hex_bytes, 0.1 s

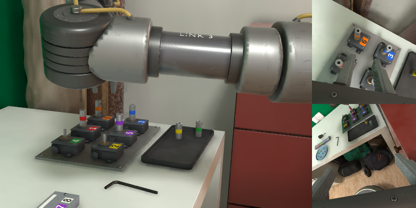R 514 78 964, -81 59 5, 31 34 89, 110. L -115 239 1026, 0 79 61, 100 0 1, 32. Camera 1098, 1 26 97, 100 -3 0

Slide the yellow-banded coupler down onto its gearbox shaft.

80080080080080080000080C8AB81876A8128B7B5D
